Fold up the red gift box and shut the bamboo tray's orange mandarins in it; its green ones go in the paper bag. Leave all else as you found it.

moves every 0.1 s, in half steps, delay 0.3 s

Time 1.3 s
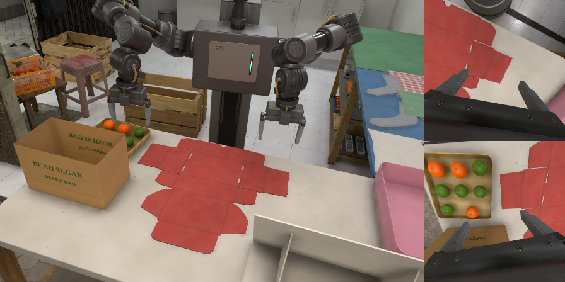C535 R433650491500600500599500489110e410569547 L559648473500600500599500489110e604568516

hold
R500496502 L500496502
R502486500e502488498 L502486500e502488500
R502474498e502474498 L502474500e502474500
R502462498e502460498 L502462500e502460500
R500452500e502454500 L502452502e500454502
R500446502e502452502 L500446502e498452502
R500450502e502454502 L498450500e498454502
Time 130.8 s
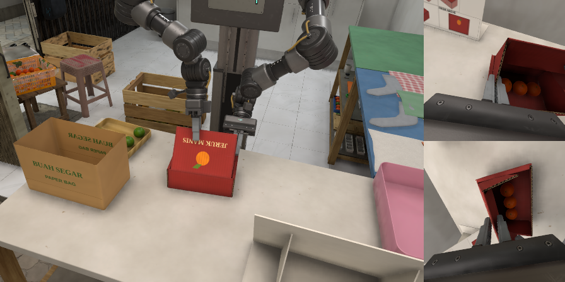C535 R492646465505589455516543589012e435558516 L524661467486556418402502518003e579575493

hold
hold
hold
hold
hold
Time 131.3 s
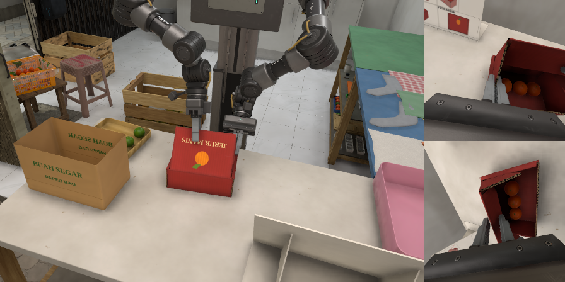C535 R491647464505587451516548586036e435559517 L523660467485557419402502519003e578574493

R502500500506500499500
R502500504512500497500
R501500508522500496500
R501500512531500495500
R503498514537500493500
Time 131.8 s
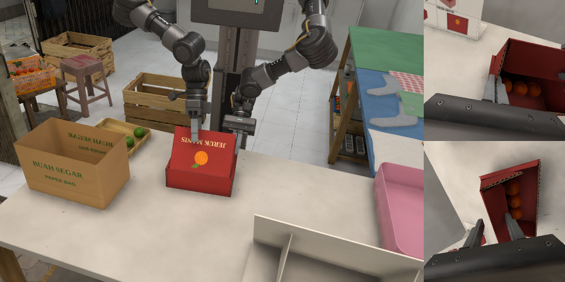C535 R491647464506589454516545588046e435558516 L523660467485556419402501519003e578574493

R505496514537500491500
R503496512531500495500
R501498508520500496500
R500498504510500499500
hold
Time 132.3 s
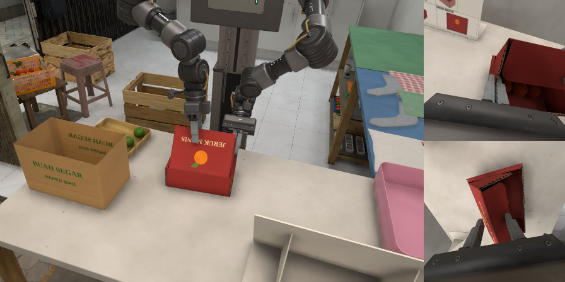C535 R492647468511598481518517597046e440557515 L523660467485557419402501520003e578574493

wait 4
R498500500
hold
hold
R498500500
hold
L500498502498502502520
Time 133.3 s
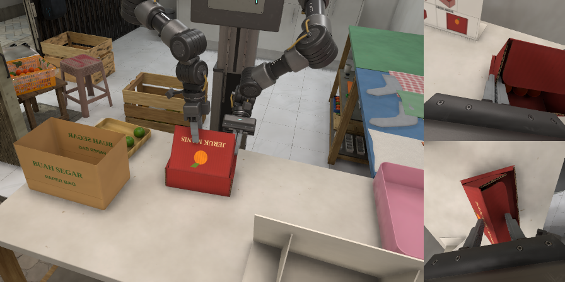C535 R492647469512599487518510598046e441556515 L523660467484557419402501520003e578574493

R500500500500500500500
hold
L498500500500500502500
L500498502
L502492518
R500502500500500500497 L505484535500498500500
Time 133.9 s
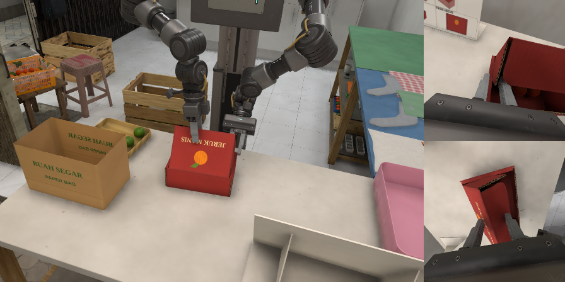C535 R492647469512599488518510598046e441556515 L523660468484556419402501520023e577573493

R500502502500500500509 L506478543500496500500
R500502502500500500490 L509476539
R500502500500500500509 L514480521504502502500
L522486506511508507500
L531492495517514510500e486372455
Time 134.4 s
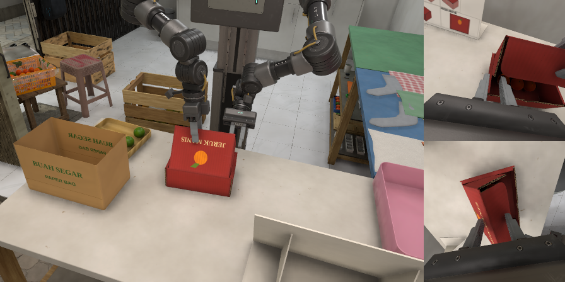C535 R492647469512599487518510598044e441556515 L524656476485556419402501518023e587583496

L539496493521514508500e464344453
R500504502496500500500 L551496488526512506500e503366470
R500508504490498501500 L557492487530512507500e575414488
R503516508482498504500 L557488489530510507500e610452502
R505522512473498506500 L555480491526506502500e606464509
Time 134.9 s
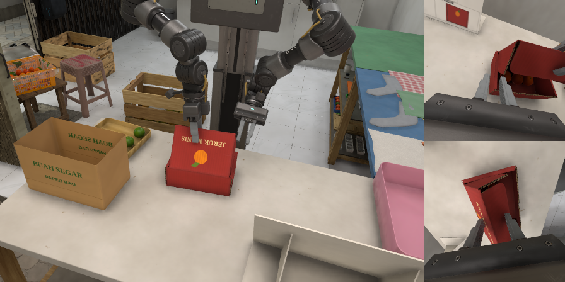C535 R492647469512598487518511598046e441556515 L533654475474566430404491527023e586556488

R507530517469498505500 L549476490524502498500e591466512
R502536520467498505500 L545472490524500496500e581464513
R502536520474500504500 L539472491522500496500e565466514
R503528516486500503500 L533476493516500497500e547472512
R501520512496500502503 L522486496510500497500e530486507
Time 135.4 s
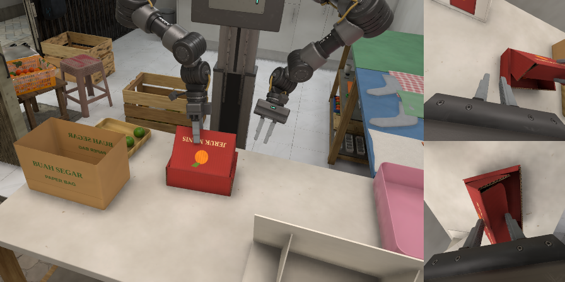C535 R493652472508593464515534593046e435562517 L547649473470580448406483528023e611546490

R501516508 Le512496505
R501518508500500500504e502506500
R499516506 L498500500
R500514504
R499516506500500500500
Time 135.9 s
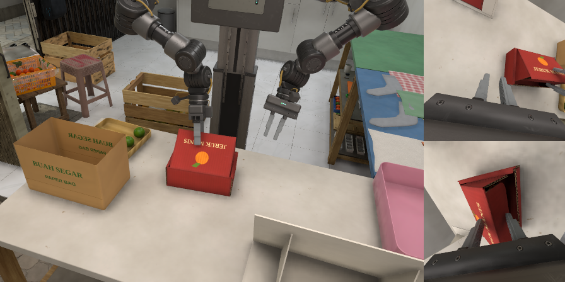C535 R494657475507590458515541590052e434566518 L551645472471585455405482526023e618542492

R501514508502500498509
R501512510508500499500
R501508512514500497509
R503508516520500496500
R504510520524500496504
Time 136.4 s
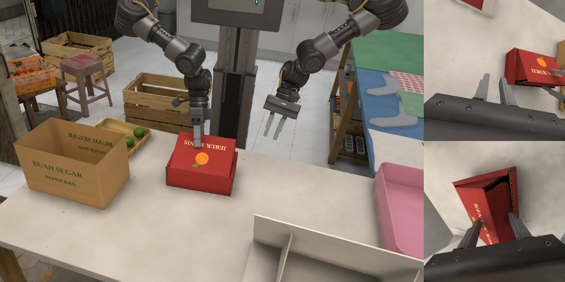C535 R494660477507591459515540590061e435567519 L551645472471585455405482526023e618542492

R504520524531500495500
R504524524531500495500
R503524516522500496500
R503520510512500497500
R501516506
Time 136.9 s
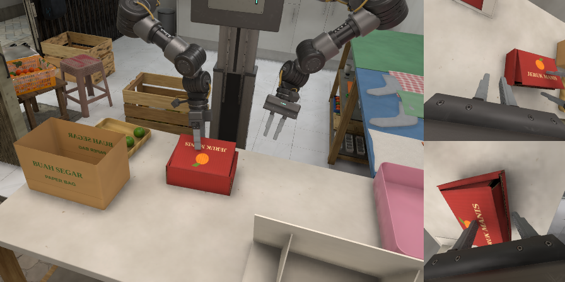C535 R494663482511597479516519597075e437568518 L551645472471585455405482526023e618542492

R500512502
R500510502
hold
hold
hold
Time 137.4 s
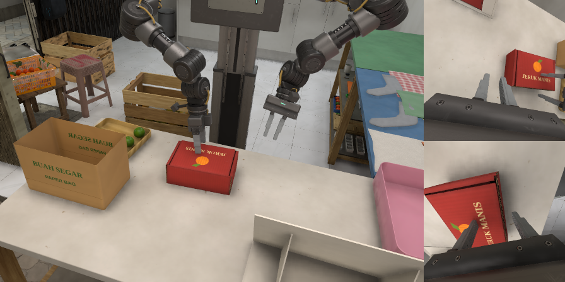C535 R495667483512598484516514598075e438571519 L551645472471585455405482526023e618542492

hold
R500480502 L500478500e512492503
R500458502 L500454502e523484508
R500442498 L503426506e537476513
R500440500 L507410515502500500500e541470518
R500444500 L508408519506500497500
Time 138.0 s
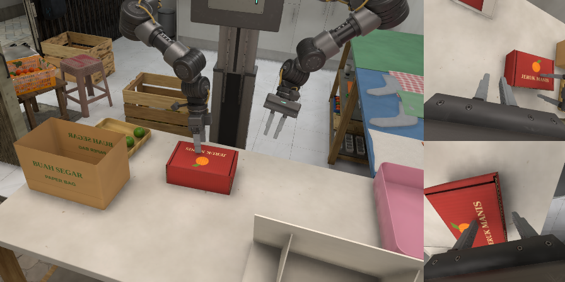C535 R495663483512598484516514598075e437568518 L551641472471585455405482526023e621540493

R498450500 L510416523513498493500
R496466502 L512426529521496488500
R494476505500498502500 L513430533530496483500
R491482509500496502500 L515436535534494479500
R487484513500494502500e486480501 L517442534534494477500
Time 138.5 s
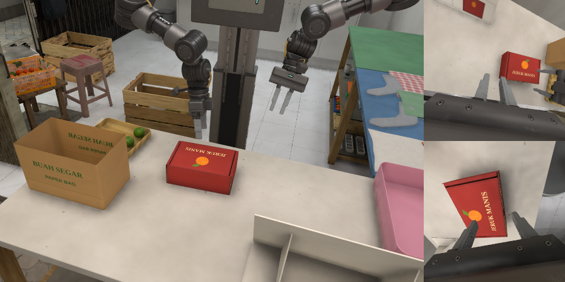C535 R494650483512598484516514598075e434560517 L554619477475589462404483524023e624526496

R480486520502494502500 L515450533534496477500
R474484526502492502500 L512456529534498477500
R467484533500490502500 L510466525530500481500
R462486539500486502500 L506476519523500486500
R458488545500484504500 L503488510
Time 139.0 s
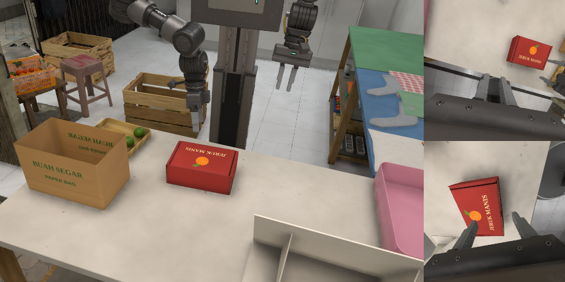C535 R490646487511598485511514598075e430555518 L558605486493599489402495517023e616508498

R454486548502484504497 L502496504504500496500
R449488554502482504500
R443488559502480504500 L500500500
R436490565502478504500e441482533
R432490570501476506500 Le498494502
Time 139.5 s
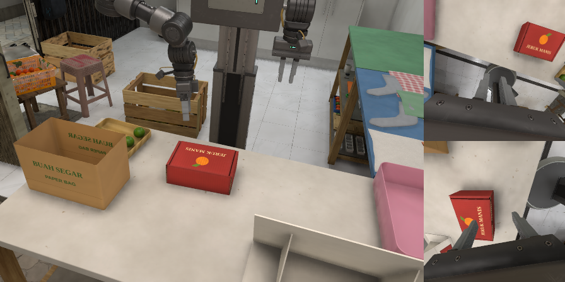C535 R479642499510599486497514599071e417552523 L559602488500600500401500517023e613505498

R427490576501474506500
R423492582501472506497
R418494585503470506500
R416494585503470506500
R418494583502470504500
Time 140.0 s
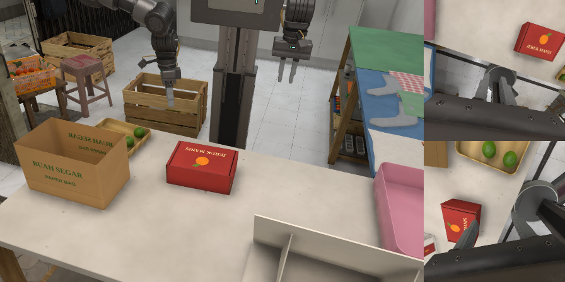C535 R461640517508599489474513596069e399549534 L559602488500600500401500517023e613505498

R423494580502472504500
R423496580501472506500e436490589
R423496580503472506497
R425496578504474504500
R425498578504474504500
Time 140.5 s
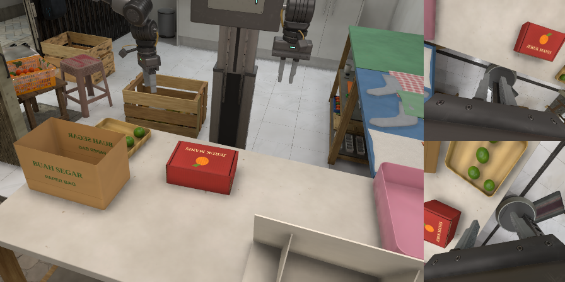C535 R439638539506599492449510585069e380547555 L559602488500600500401500517023e613505498

R423498580502472504500
R421498581502472504500
R423498582502472504500
R423498580504472504496
R421498579504470504500
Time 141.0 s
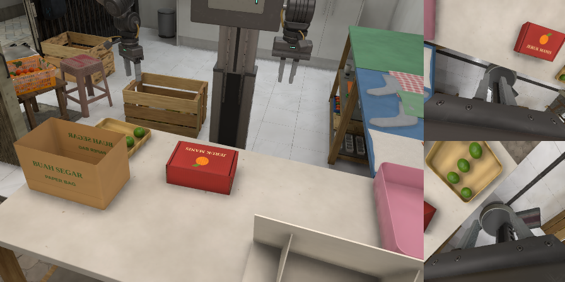C535 R419637559504600495429506571066e366546589 L559602488500600500401500517023e613505498

R421498579504470504500
R421500581504472504500e526500643
R423500580502472504500e535502634
R431500574502474502500e536494612
R440500563504478502500e529486581
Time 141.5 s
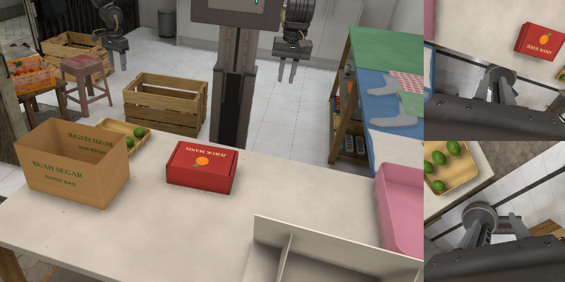C535 R398637580501600498414502550062e367545627 L559602488500600500401500517023e613505498

R462500539502486502500e520488544
Re507494517
L500500498
hold
hold
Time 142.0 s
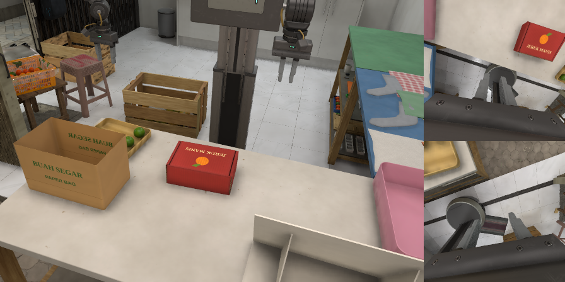C535 R386637593500600500407500536062e373543646 L559602488500600500401500517023e613505498

hold
B501500504
B503500514
B505500530
B508500545
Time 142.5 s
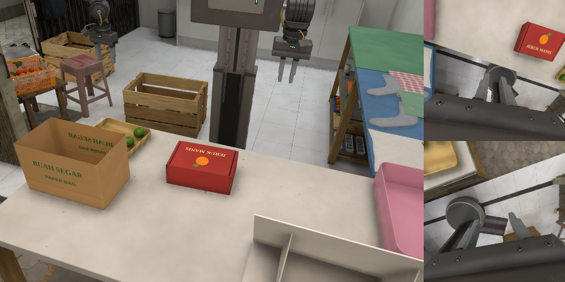C535 R386637592500600500407500536062e373543645 L559601488500600500401500517023e613505498

R503498494 L504502498 B511501557
R503498494502498500500 L506502499 B513501566
B513501571
B513501569
B512501569
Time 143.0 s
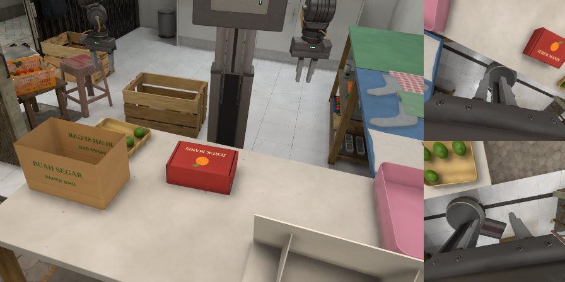C535 R391637562500600500402500519062e369543612 L580601492500600500400500499023e631505511

B511501564
B509500553
B508500542
B505500528
R498500502 L496498500
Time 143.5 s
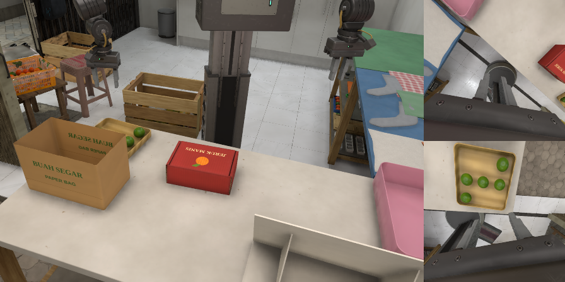C535 R406637526500600500400500495062e372543569 L606602501500600500403500476023e651505532

R495500506498502500500 L494498499
hold
hold
hold
L504502498
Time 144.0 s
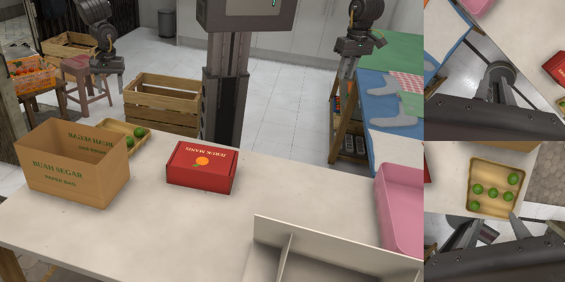C535 R409637520500600500400500491062e374543562 L610602503500600500404500471023e654505536

hold
hold
hold
hold
hold
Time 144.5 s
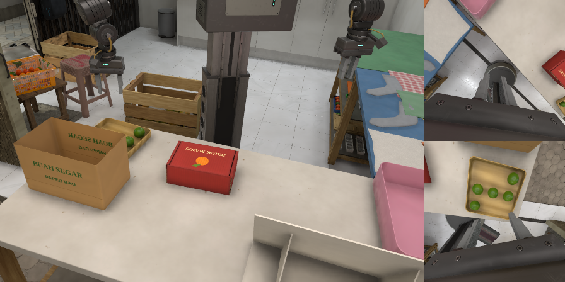C535 R410637520500600500400500491062e374543562 L611602503500600500404500471023e655505536

hold
hold
hold
hold
hold
